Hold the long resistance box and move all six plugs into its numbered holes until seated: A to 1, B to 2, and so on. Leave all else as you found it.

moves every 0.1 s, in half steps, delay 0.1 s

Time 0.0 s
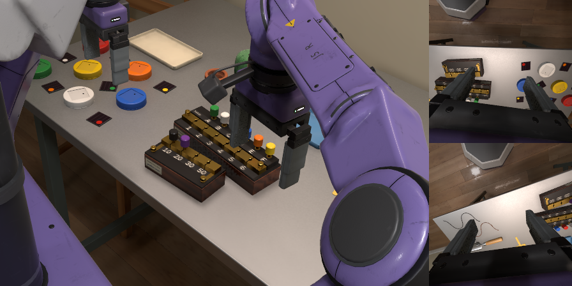C537 R521624405500600500440500580094e534571322 L455632477500600500440500580094e452560395

hold
R499502506504504503500 L504500501500506498500
R499504514507512507500 L509500504502518498500
R500508524512522512500 L517500505505532497500
R501510537515530517500 L525500509505542495500
R502514547517534519500 L530500512507548495500
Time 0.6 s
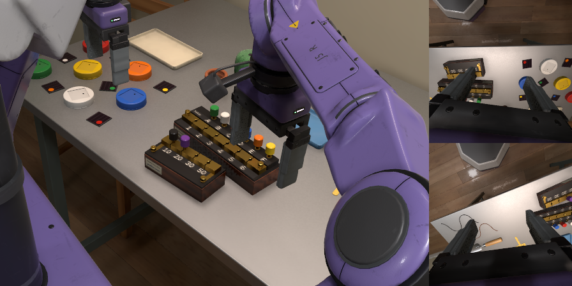C537 R520624407497600503444496583094e535573322 L456632477501600501446500584094e452560395

R500518555518536522500 L536500513507550495500
R501520561516538523500 L538500515509550496500e493498507
R501520561516538525500 L542500514509550496500e495498507
R503520564515536527500 L542500514509550496500e494498509
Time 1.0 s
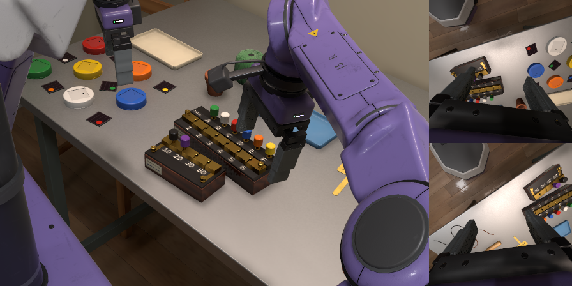C537 R521627415488598514462482591094e539577324 L462633479504600504471498596094e449559396

R501520563515536527500 L542502514509552496500
R501520563515536527500 L540502515511552496500
R501520563513536529500 L542502516511552496500
R501520561513534531500 L542500516511550498500
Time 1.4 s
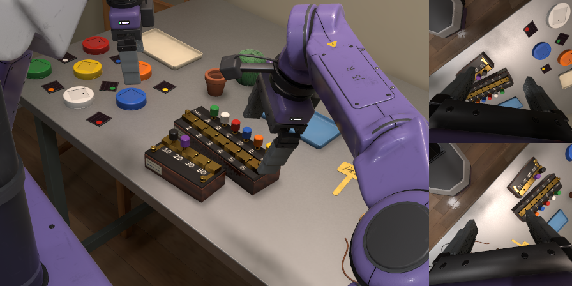C537 R521630425477594525485471595094e542583328 L469633481508599507499493600094e448559397

R503520562513534531500 L542500514511550498500
R503522562510532532500 L542500514513550498500
R503522562510532532500 L540500513513550498500e496500511
R501522561508532534500 L540502513514550499500
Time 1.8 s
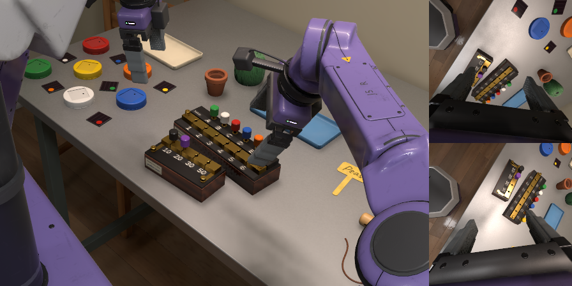C537 R522633435468588536508465593094e545589332 L475633484512599510527487595094e446558400

R501522559508532534500 L540502515514550501500
R501524559508530536500 L542502516514550501500
R503524560508530536500 L542502516514550501500
R502524557505528538500 L542502514514550501500
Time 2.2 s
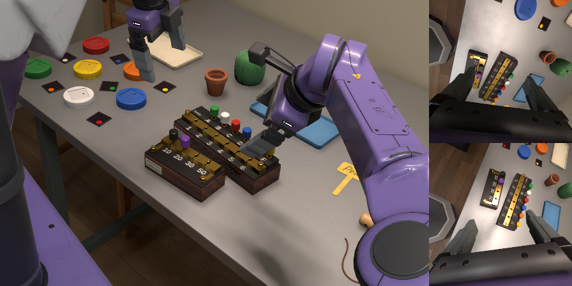C537 R522637445459579546531465588094e547597336 L482633486515598514552480583094e446558402

R502524557505528538500 L542502514516550501460
R502528555503526539500 L542502514516550501460
R504528556503526539500 L540504513516550501460e501504518
R502532553503524541500 L540504515516550503460
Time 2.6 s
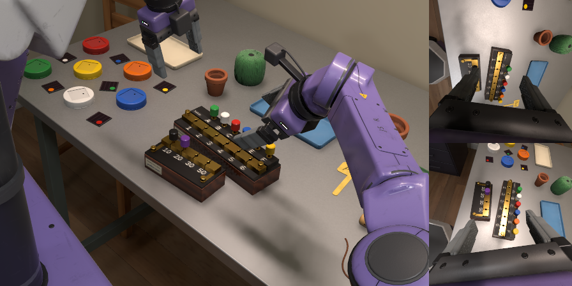C537 R522641454451568555551471581094e547606340 L489634489519597517573475563064e444559406

R503532551503522541500 L540508513518550503468
R502532547503522541500 L538508513518548503500
R503532541501520541500 L534510512518548503500
R500526533501518539500 L528508511518544503500
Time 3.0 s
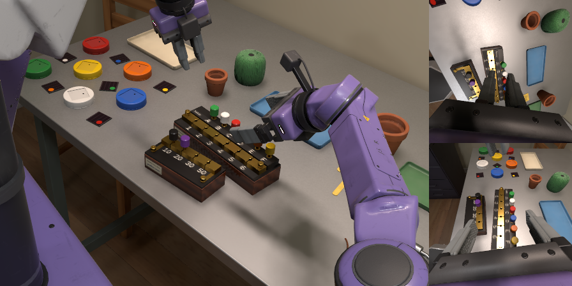C537 R523645462445557561564482574094e546616345 L494635491522596519587472541022e445560409

R502522525500516535500 L523508508516540503500
R501514516501512527500 L515506505512528502500
L508502501
hold
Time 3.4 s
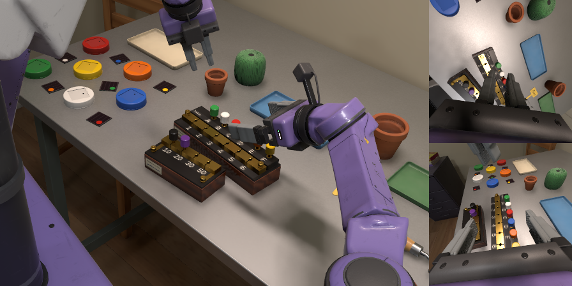C537 R523650467441544567574498567094e544624347 L499636493525594523595471514022e443560411

hold
R500500500500500500500
hold
hold
R493512503500500500491 L506502501504510501500
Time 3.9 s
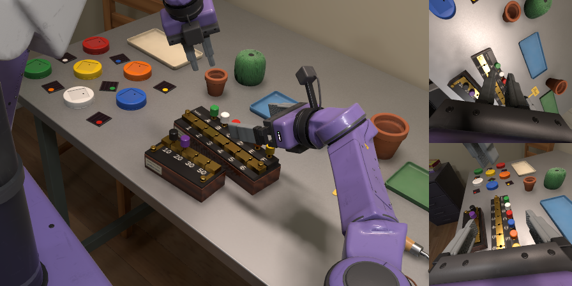C537 R523650468440542568575500566094e544625347 L500636493526594523595471512022e443560412

R486528508 L510506502508520503500
R481552513500498500500 L517512505513532504500
R479570516 L521520506517538505500
R479582514 L523528506519542506500e499506514
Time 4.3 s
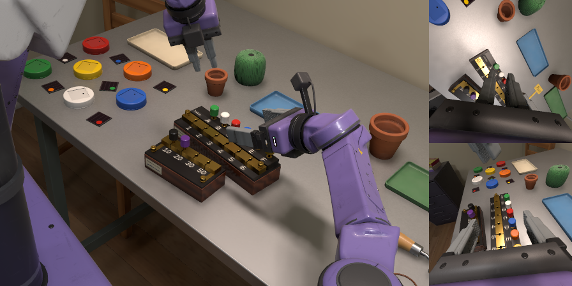C537 R521655469440542568575500566085e543627348 L501637493527593524596472499022e443560413

R484582511 L521534506519544506500e499508516
R491568506500498500500 L518538503519544508500
R496552501 L516540503521544508500
R498532500 L512542502521544508500
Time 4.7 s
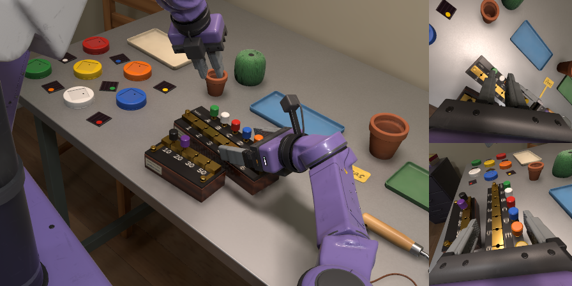C537 R519667471439542567574500567085e538634351 L504642494530592527594476476022e443561415

R498516500500500500460 L510542502521544508500e475508534
R498506500500500500460 L508542503521542508500e468508539
R500500500500500500460 L506542501521542508500e466510543
R498500500500500500490 L504538503523542508500e468512539
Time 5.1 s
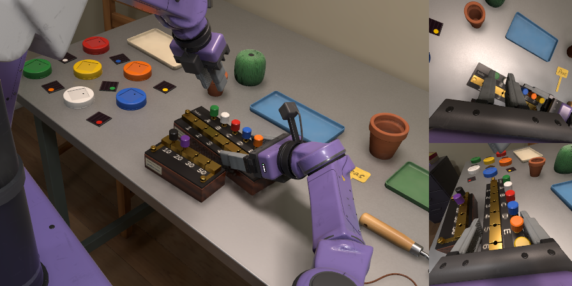C537 R518671471439542567574500567075e537636352 L506650495533590530585486449022e440563420

R498500500500500500490 L504536501523542508500e471512535
R498500500500500500490 L502528500521536508500e472512529
R498502500 L502520500515530507500e475510526
R498508500 L500512500509520504500e483508517
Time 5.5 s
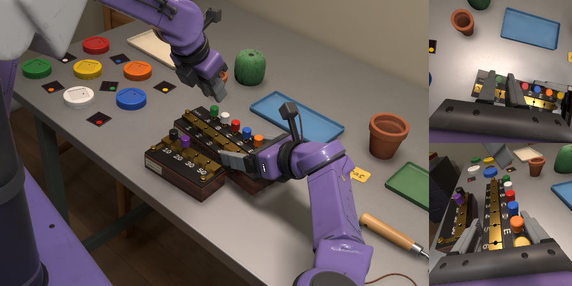C537 R518671471439542567574500567075e537636352 L507656495536587533572497431022e435564426

R500516500 Le490504508
R500522500 L500502500
R500526500
hold
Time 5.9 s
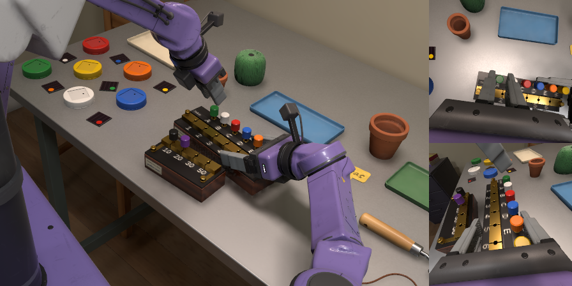C537 R518670471439541568574500567075e536637352 L507656495537587534567500426022e433565428

R500528500 L502502502500500500500
hold
hold
hold
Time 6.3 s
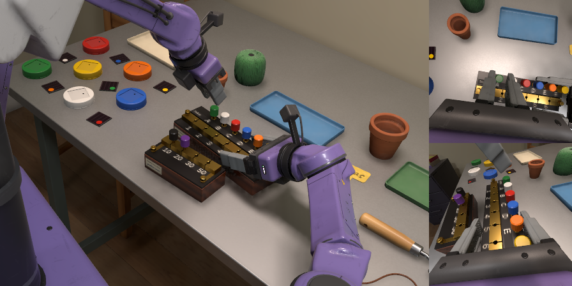C537 R518671471439539568574500567075e536638352 L507656494537586534567500426022e433565428

hold
hold
L503506507
L504508509
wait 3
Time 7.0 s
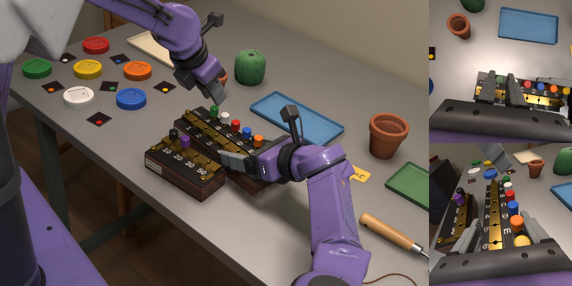C537 R518671471439539568574500567075e536638352 L507657495537587534567500426022e433566429

hold
L503514505
L505526505500502500500e501508514
L505538505e503512519
L503540505e502514521
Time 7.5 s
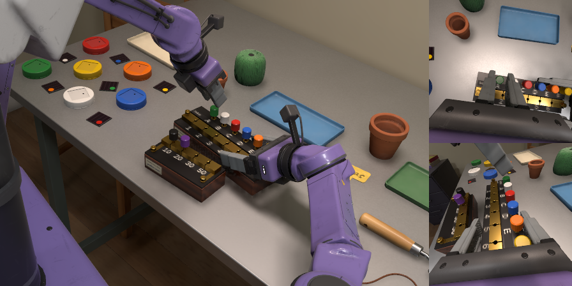C537 R518671471439539568574500567075e536638352 L507659495537586534567500426022e434566429

L502536502e501512516
L504528503e500510512
L504520503
hold
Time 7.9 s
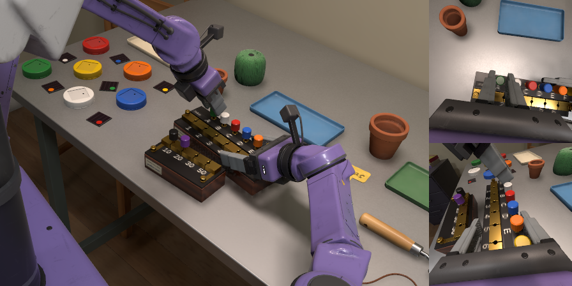C537 R518671471439539568574500567075e536638352 L507664495538586534567500425022e434568432

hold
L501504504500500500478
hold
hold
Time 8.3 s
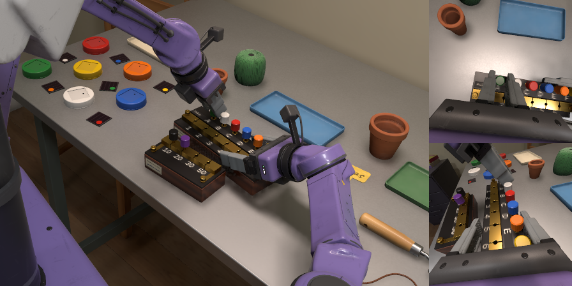C537 R518671471439539568574500567075e536638352 L507664495538586534567500425017e434569433

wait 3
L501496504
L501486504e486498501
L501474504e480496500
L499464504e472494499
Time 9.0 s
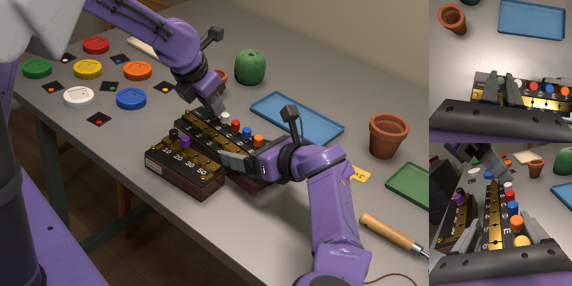C537 R518671471439540568574500567074e536638352 L507664495537587533567500425016e434569433

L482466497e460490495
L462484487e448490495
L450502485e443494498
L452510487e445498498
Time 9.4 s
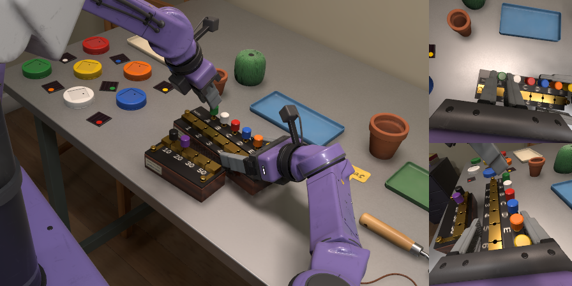C537 R518671471439541568574500567075e536637352 L504659494538586534567500425009e428567432

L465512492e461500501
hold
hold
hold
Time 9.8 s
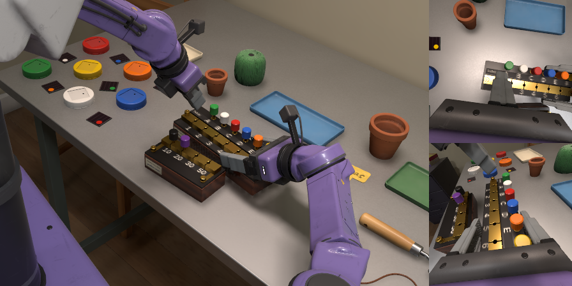C537 R518671471439541568574500567075e536637352 L498660492538586534566500425000e421567432

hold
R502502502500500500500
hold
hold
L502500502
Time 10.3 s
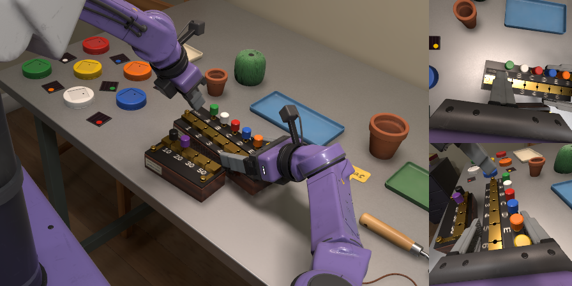C537 R518671471439541568574500567075e536637352 L498660492538586534567500425000e420567432

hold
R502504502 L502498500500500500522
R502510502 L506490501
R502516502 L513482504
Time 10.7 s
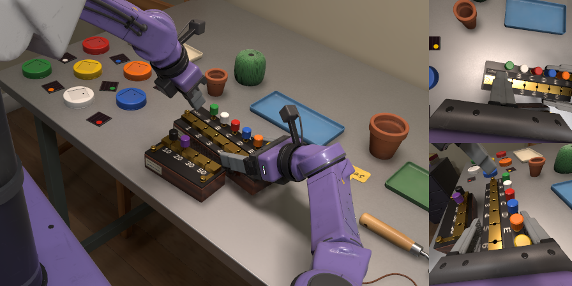C537 R518671471439541568574500567075e536637352 L498660492538586534567500425000e420567432

R502522502 L531480510
R502524502 L544486514
R502526502 L548492517
L542498516498498500500
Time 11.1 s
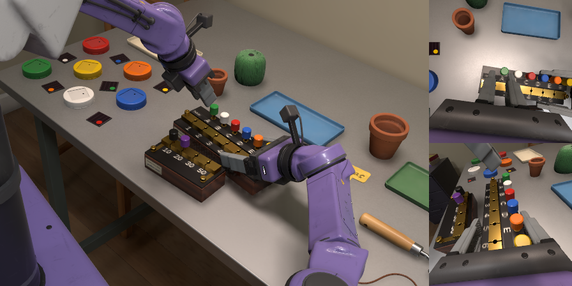C537 R518671471438540568574500567075e535638353 L503656493538586534567500425022e422567433

hold
L515504509
L507504505500500500500
hold
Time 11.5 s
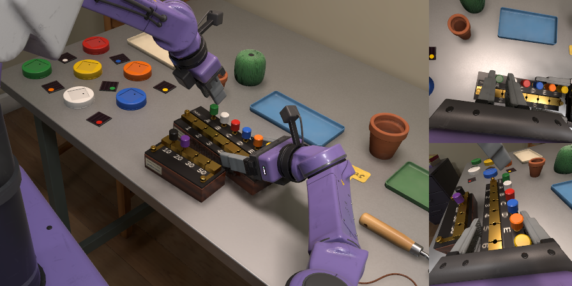C537 R518671471438540568574500567075e535638353 L507656495537586534567500426022e426569435

hold
L503506505
L503516507
L503528507
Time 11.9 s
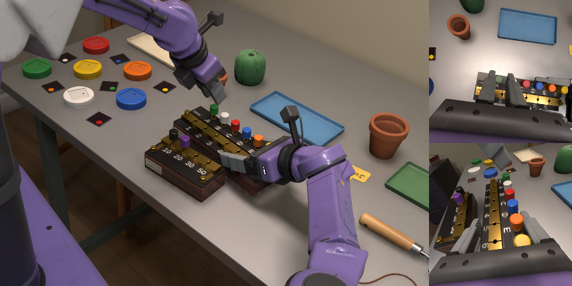C537 R518671471438540568574500567075e535638353 L507656494538586534567500426022e426569434

L503538507
L503542505
L503538505
L503532505
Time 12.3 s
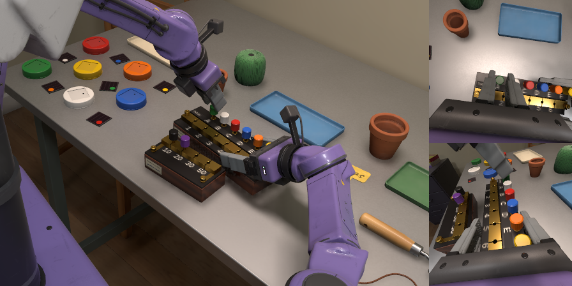C537 R518671471438540568574500567075e535638353 L507661495537586534567500426022e428570436

hold
hold
hold
L502506502500500500478
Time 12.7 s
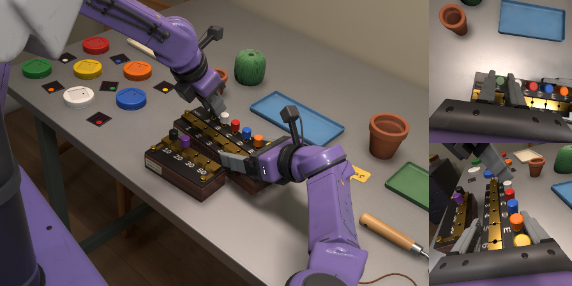C537 R518671471438540568574500567075e535638353 L507664495538586534567500426022e429571436

hold
hold
hold
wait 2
L501498504
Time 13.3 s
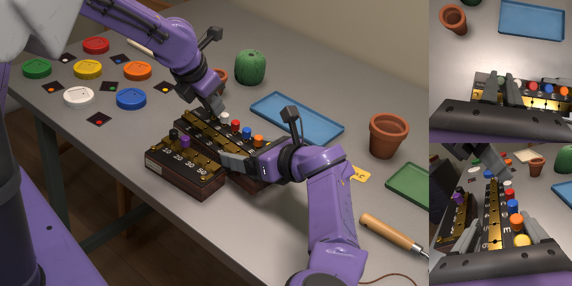C537 R518671471438540568574500567075e535638353 L507664495538586534567500426016e430570436

L501492504
L501490504
hold
L503490505500500500500
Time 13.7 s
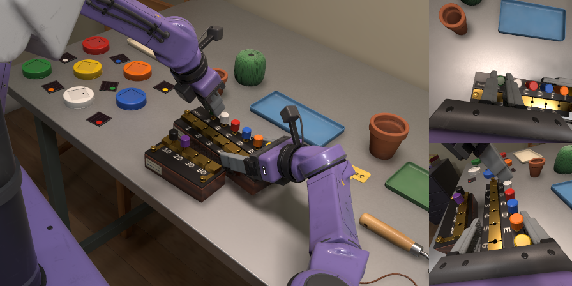C537 R518671471438540568574500567075e535638353 L507664495537587534567500426016e429571436

hold
hold
hold
L501498504
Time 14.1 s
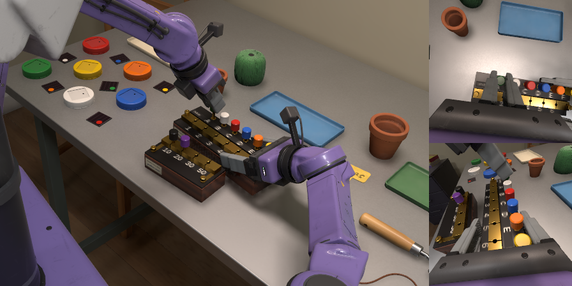C537 R518672471438539568574500567075e535638353 L507662495537586534567500426016e429570436

L499490504
L482488497
L463492491
L452502487
